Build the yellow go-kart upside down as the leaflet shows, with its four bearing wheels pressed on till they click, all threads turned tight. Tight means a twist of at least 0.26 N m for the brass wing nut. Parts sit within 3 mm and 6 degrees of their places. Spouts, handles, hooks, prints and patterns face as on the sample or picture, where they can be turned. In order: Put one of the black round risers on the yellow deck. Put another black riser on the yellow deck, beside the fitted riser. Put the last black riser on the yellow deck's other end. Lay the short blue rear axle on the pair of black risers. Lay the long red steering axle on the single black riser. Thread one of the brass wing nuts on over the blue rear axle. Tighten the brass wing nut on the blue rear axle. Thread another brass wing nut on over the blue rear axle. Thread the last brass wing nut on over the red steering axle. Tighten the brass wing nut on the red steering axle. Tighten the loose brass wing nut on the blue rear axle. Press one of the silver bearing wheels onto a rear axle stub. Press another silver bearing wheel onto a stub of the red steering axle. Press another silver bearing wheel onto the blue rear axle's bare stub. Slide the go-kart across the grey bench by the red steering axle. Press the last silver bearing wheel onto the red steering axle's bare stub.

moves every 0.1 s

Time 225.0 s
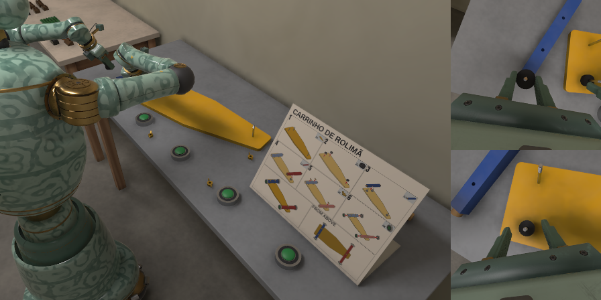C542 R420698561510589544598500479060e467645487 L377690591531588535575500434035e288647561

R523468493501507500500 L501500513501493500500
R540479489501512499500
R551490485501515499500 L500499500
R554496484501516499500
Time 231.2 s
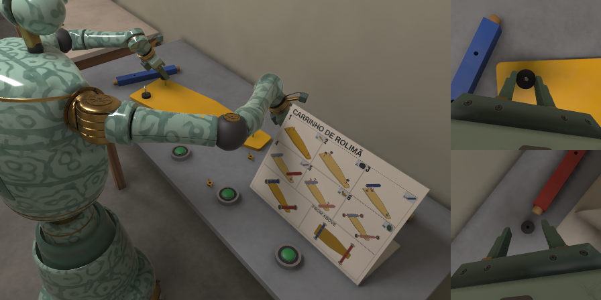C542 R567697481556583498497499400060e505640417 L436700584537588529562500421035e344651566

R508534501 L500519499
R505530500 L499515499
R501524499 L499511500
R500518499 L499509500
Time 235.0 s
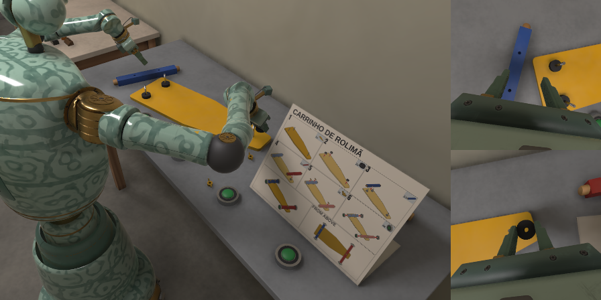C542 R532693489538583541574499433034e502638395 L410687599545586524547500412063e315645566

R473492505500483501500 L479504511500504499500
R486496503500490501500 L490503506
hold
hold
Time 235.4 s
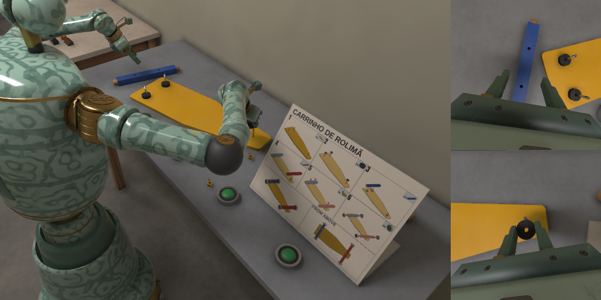C542 R525691490530584546585499447034e502638393 L404688602546586522543500410063e310645565

hold
R504502507
R508504513e504501513
R509504514e504501514
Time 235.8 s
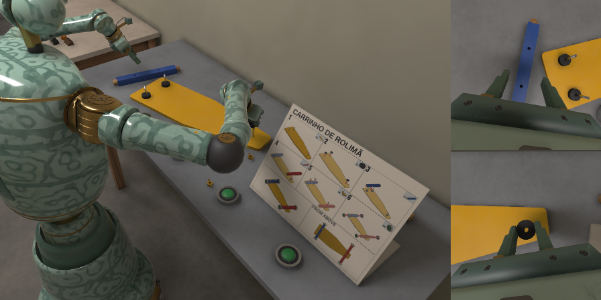C542 R527692493529584546585500447034e503638396 L404688602546586522544500410063e310645565

R507502511e503501512
R504502506
hold
hold
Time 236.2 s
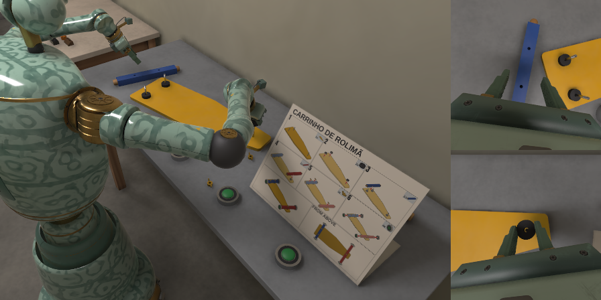C542 R529693496530584546584500446034e503639400 L404688602546586522544500410063e310645565

hold
R499500500
R499502500
R500503500
R500504499
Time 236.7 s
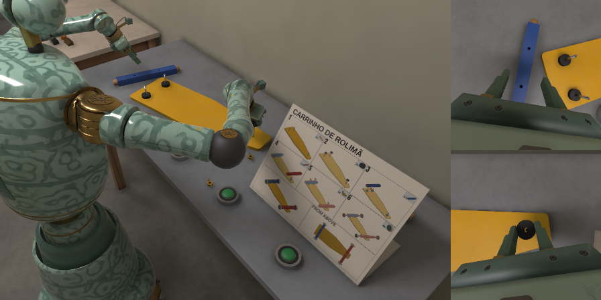C542 R529694496530584546584499446034e503639400 L404688602546586522544500410063e311645565

R499505499
R499505500
hold
hold
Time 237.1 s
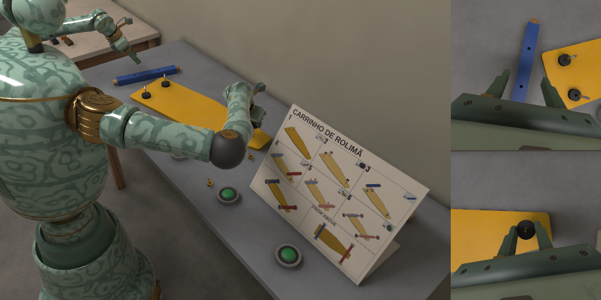C542 R529696496530584546584500447034e503640400 L404688602546586522544500410063e311645565

R500499499
hold
hold
R500508500 L502512501
R499516500 L505525502
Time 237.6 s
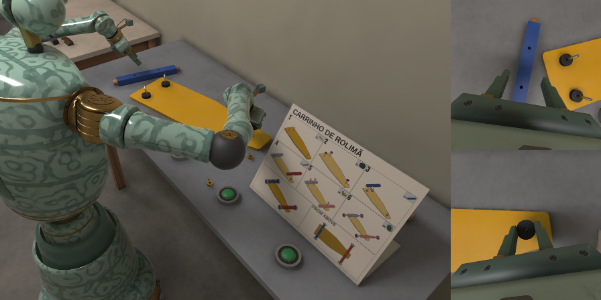C542 R529698496530584546584500446034e503640400 L405691602546586522543500410063e311646565

R500520500 L507533503
R500519499 L507534503
R499516499 L504531502
R499511499 L502525500
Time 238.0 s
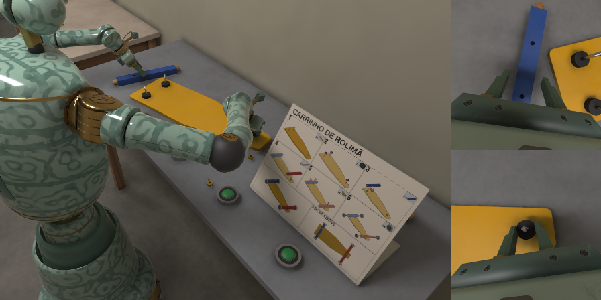C542 R529706496530584546585499447034e503643401 L407705604546586522543500410063e315652565

R500509499 L500519499
R500507500 L500514499
R500504500 L500508500
hold
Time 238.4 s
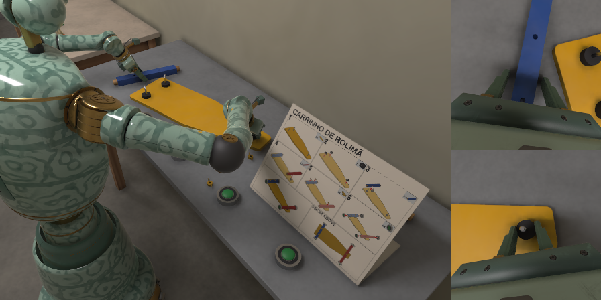C542 R529709496530584546585499447034e503644402 L408711604546586522543500410063e315655564

hold
hold
L499499499500500501460
L499499499500500501460
L500499500500500500460
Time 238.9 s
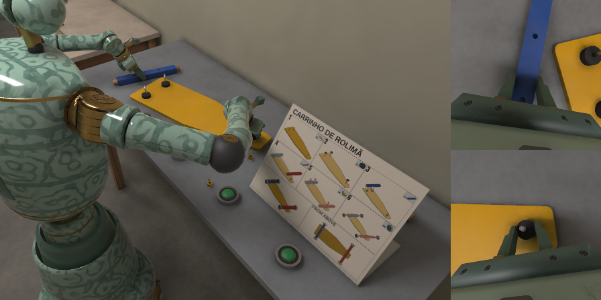C542 R529709496530584546584499447034e503644402 L407711603546586522544500410037e316655564

L500499500500500500490
L500499500500500500490
L500499499500500500490
hold
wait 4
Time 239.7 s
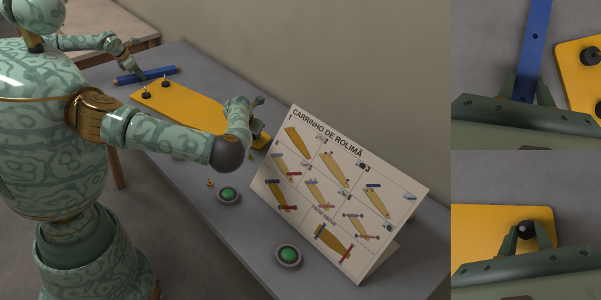C542 R529709496530584546584499447034e503644402 L408711603546586522544500410037e316655564

L499489500
L500479500
L500473500
L500471499
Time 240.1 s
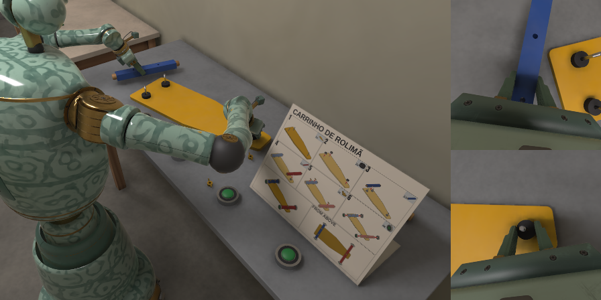C542 R529709496530584546584499447034e503644402 L407702603545586522544500410037e315652565

L500467500
L500466500
L499471500
L499479499
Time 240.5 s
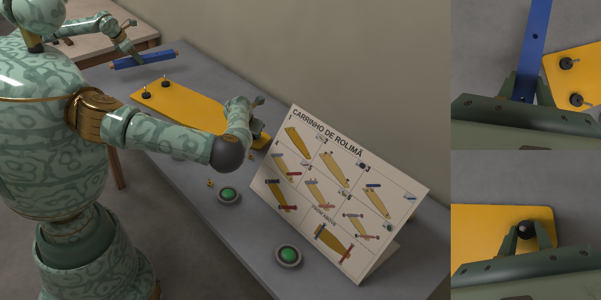C542 R529709496530584546584499447034e503644402 L407689603545586522544500410037e314646566

L500489499
hold
L500499500
hold
R498499501
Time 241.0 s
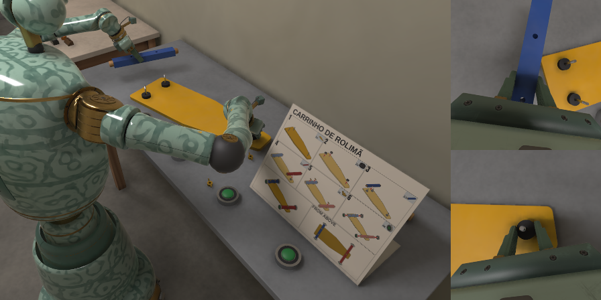C542 R529709496530584546585499447034e503644402 L407688603545586522544500410037e315645566

R492499509
R485499518
R483499521
R485499518
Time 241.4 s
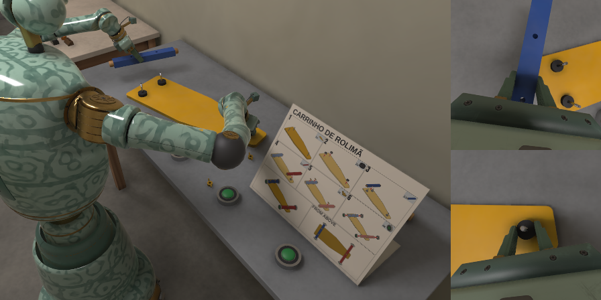C542 R524709502530584546584499446034e504646407 L407688603545586522544500410037e315645566

R491499510501500500500
hold
hold
R499499500500500500526
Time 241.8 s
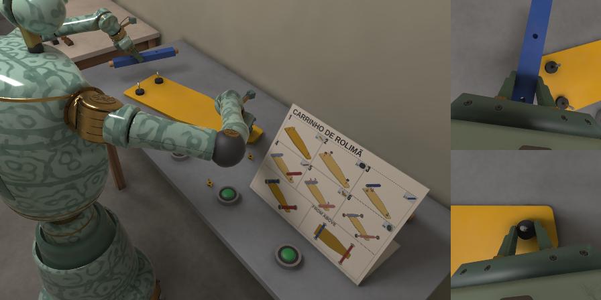C542 R522709505530583547584500446034e504646409 L408688603545586522544500410037e315645566

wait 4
R500500499
hold
hold
hold
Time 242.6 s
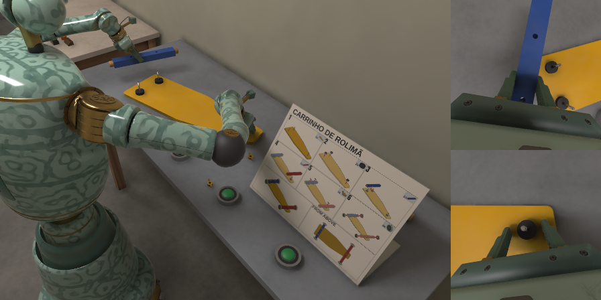C542 R522709505530583546584500446060e504646409 L407688603545586522544500410037e315645566

Le499494501
Le498485502
Le498480502
Le499479502
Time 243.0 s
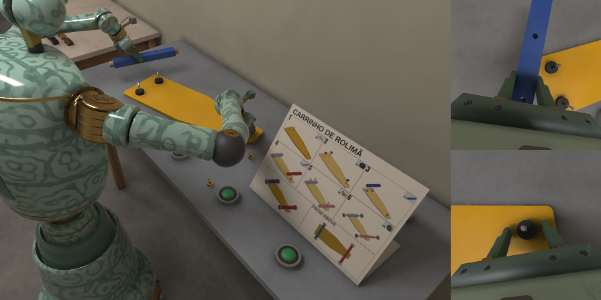C542 R522709505530583546584500446060e504646409 L408688603546586522543500410037e314640567

Le500479502
Le500479501
Le502478501
Le502477500
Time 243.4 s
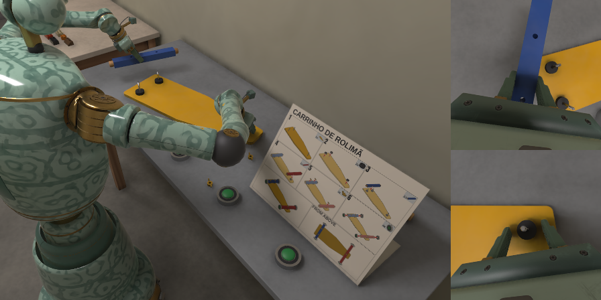C542 R522709505530583546584500446060e504646409 L408688603546586522544500410037e315631568

Le503479500
Re501496501
hold
hold
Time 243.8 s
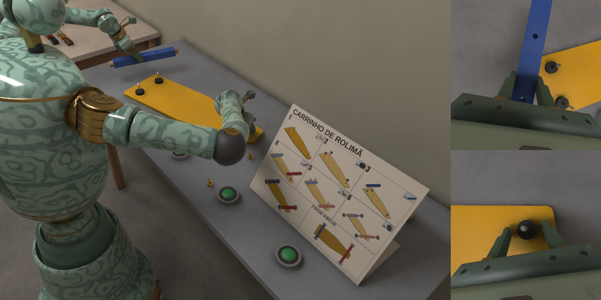C542 R522709505530583546584499446060e504645409 L408688603546586522543500410037e316626567

hold
hold
R500491500 L503500488500494499500
R500482500 L507500476501488499500
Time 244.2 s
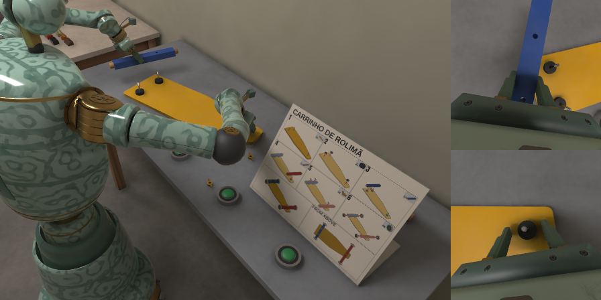C542 R522708505530583546584499446060e504645409 L408688602545586524547500412037e316626568

R500477499 L511499465501483500500
R499476499 L513500459500480500500
R500473499 L513501457500479500500e527492503
R500473500 L512501459500480500500e532491502
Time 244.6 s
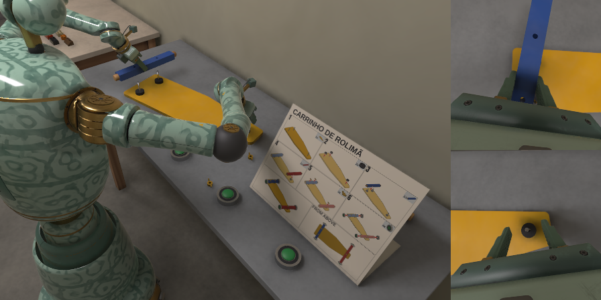C542 R522696505530583547584500446060e505641408 L414689583535586538572501431037e323623568

R500477500 L509500468499484500500
R499483500 L506500478499489499500
R499492499 L503500489500494499500
hold
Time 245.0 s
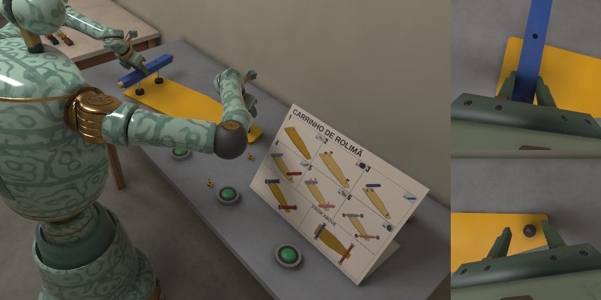C542 R522690505530583546584500446060e505639408 L417689576530586542582500442037e332621569

R500499500
hold
hold
L500501499
L500504499
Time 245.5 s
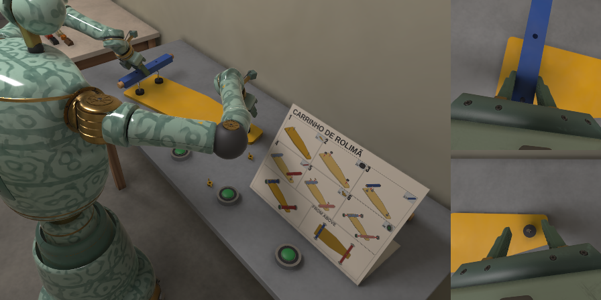C542 R522690505530583546584500446060e505639408 L417689575530586542581500442037e333622569

L499505499
L499505499
L499505499
L500505500
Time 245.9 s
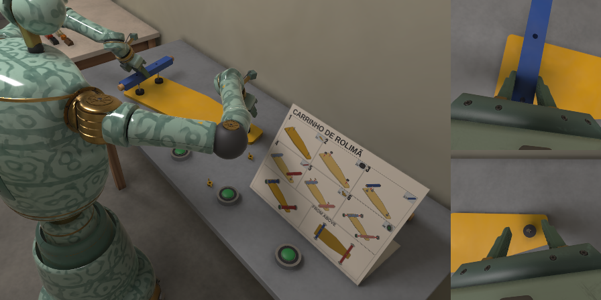C542 R522690505530583546584500446060e505639408 L417692575530586542581500442037e333623569

L500504500
L499504500
L499502499
hold
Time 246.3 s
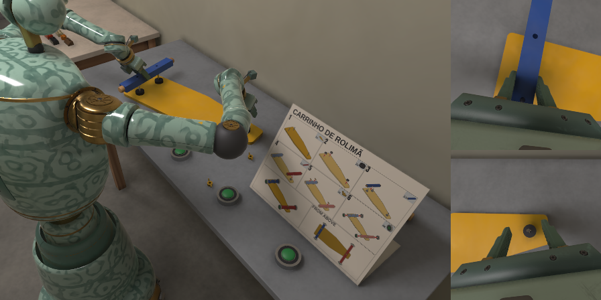C542 R522690505530583546584500446060e505639408 L417694575530586542581500442037e333624569

hold
L500508500
L500517500
L499518500
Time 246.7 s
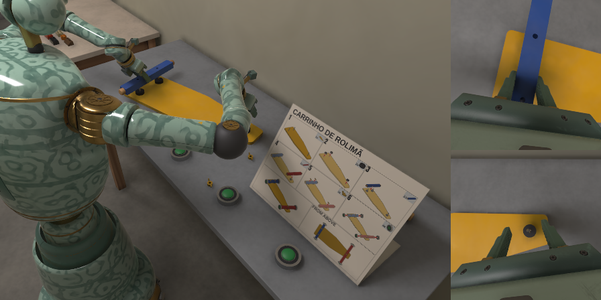C542 R522690505530583546584500446060e505639408 L417698575530586542581500442037e334627569

L499514499
L500510499
L500508499
L500504500
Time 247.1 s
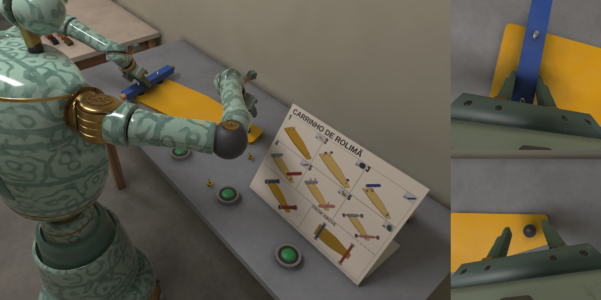C542 R522690505530583546584500446060e505639408 L417703575530586542581500442037e335630569

hold
L499499500500500500500
hold
hold
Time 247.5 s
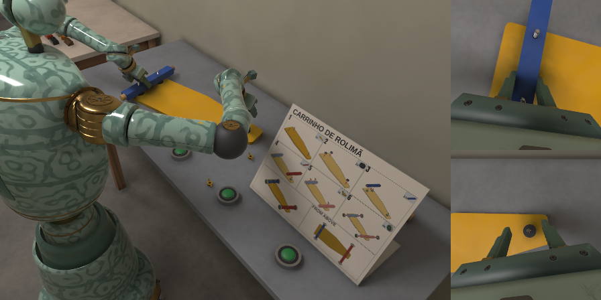C542 R522690505530583546584500446060e505639408 L417704575530586542581500442037e335630569

L500499499500500500525
hold
hold
hold
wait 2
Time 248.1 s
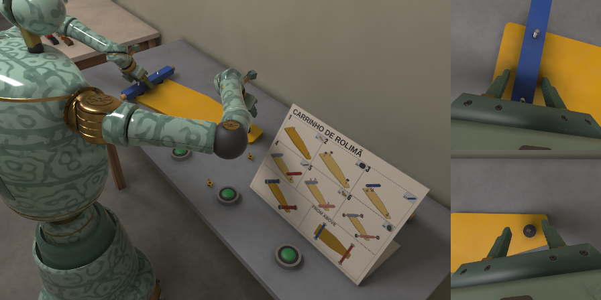C542 R522690505530583546584500446060e505639408 L417703575530586542581500442062e335630569

R500487499 L500492500
R500474500 L500484501500501500500e497488500
R499463500 L503481506501505500500
R499458500 L508484512501509499500
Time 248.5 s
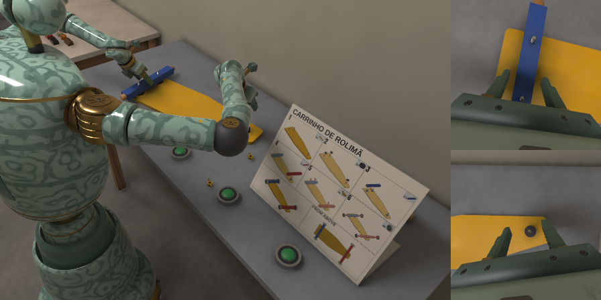C542 R522681505530583547584500446060e505636407 L417698576531586541579500439062e334627569

R499455500 L513486519501515499500
R500454500 L517487525501519499500
R500455500 L519488528501522499500
R500455500 L520490529501524498500
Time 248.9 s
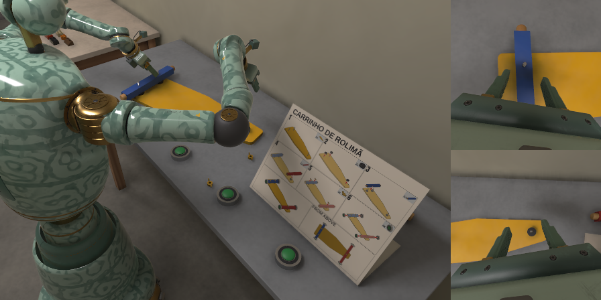C542 R522661505530583547584500446060e505629409 L424693586542585532561501420062e332626569

R500455500 L520491529501524498500
R499455500e499479508 L519491529501523498500
R499456500e498478508 L517492525501521498500
R500459499 L514492522501519498500
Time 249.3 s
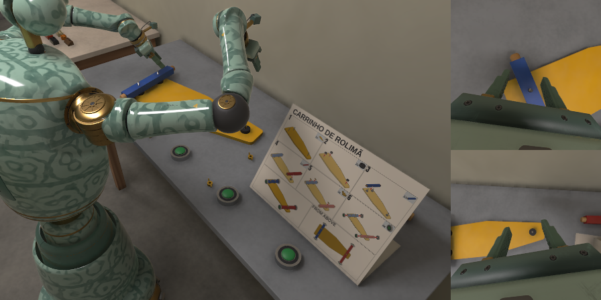C542 R522644506530583547584500446060e505620412 L431690597551584519534500406062e336628569

R500466499 L511493516501514498500
R500477499 L507496510501510499500
R500488500 L504498505
L501499502500502499500
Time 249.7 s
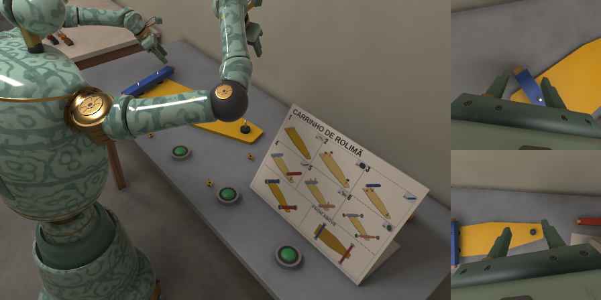C542 R522631506530583547584500446060e504616414 L436688604555583509515501401062e340630569

hold
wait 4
R499500499
hold
L500499499
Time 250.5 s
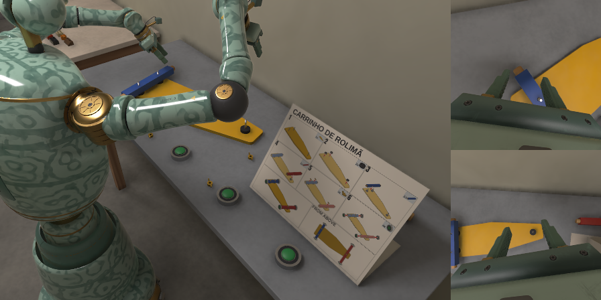C542 R522632505530583547584500446060e504616414 L436688604556582509515500401062e340631569

hold
hold
B501499498
B502498492
B505496483
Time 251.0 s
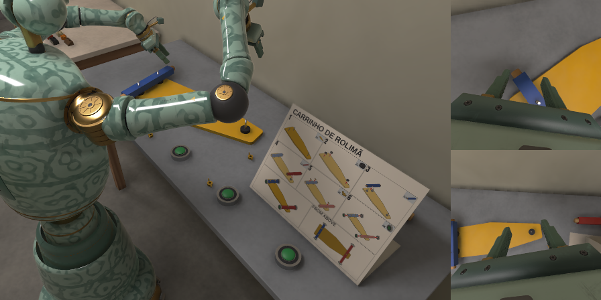C542 R524632503531583546583500445060e504616413 L439688603556582508513500401062e342631569

R501500499 B507493474
B510490465
B512487457
B514485450
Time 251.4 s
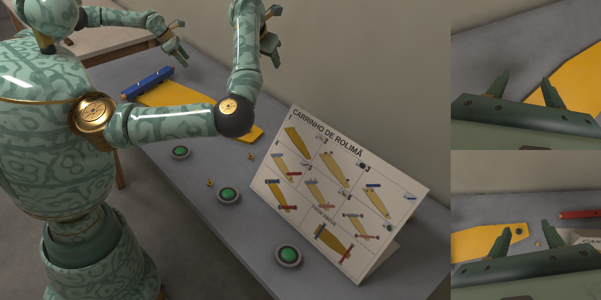C542 R537632486536583542577500436060e507616400 L464688594557582501502500400062e361631571

B516484444
B517482438
B518480432
B519479428
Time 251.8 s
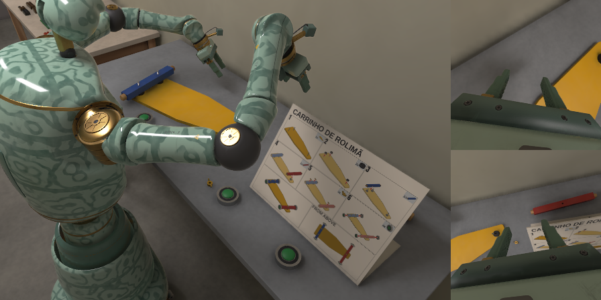C542 R554632452543583535563500422060e509616375 L504688573556582490483500401062e397631571

B520478426
B521478425
B521478424
B521478424
